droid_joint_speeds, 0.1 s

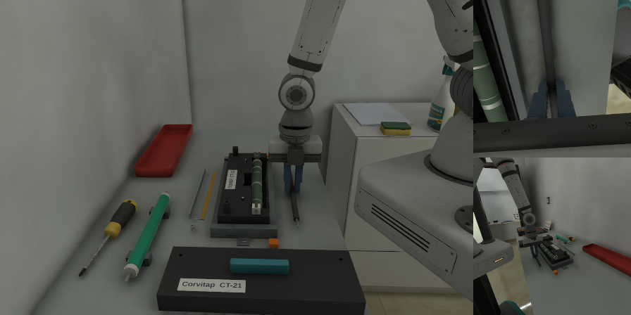R joints -55 28 138 0 14 -97, 259 285 23, 0 0 -100, -46 -89 0, 11. Torso joints 549. Base. Camera -323 661 422, 84 -35 -43, -39 -92 -2

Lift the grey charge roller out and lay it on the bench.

[0.00, 0.04, -0.01, 0.00, -0.03, 0.00, 0.93, 0.000, 0.000, 0.000, 0.00]
